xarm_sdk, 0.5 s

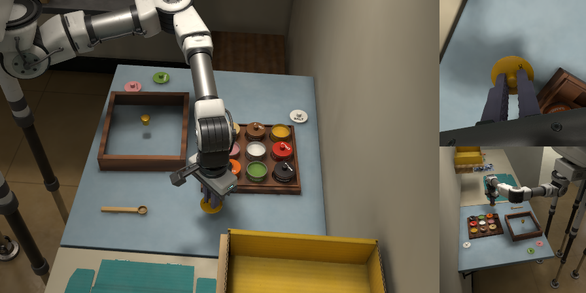R 647 -296 79, -1 -1 -100, -59 81 0, 12. Base. Camera 573 -955 1026, 9 65 -75, 99 -11 2
arm.set_servo_cartesian([646.6, -295.8, 79.0, -180.0, -0.5, -143.7])
arm.set_gripper_position(95)
base.move(0.0, 0.0, 0.0)

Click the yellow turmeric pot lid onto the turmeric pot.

arm.set_servo_cartesian([722.3, -212.7, 100.2, -180.1, -0.4, -143.6])
arm.set_gripper_position(50)
